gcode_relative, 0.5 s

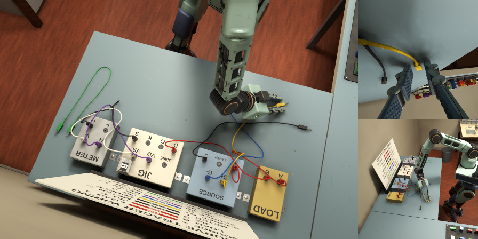R 256 406 823, -58 50 -64, -65 -76 0, 25. Base. Camera 729 342 1772, -23 -18 -95, -58 81 -1

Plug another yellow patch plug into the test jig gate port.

G91 G1 X-0.6 Y-0.6 Z0.6 A0.0 B-0.2 C0.1 S0.3
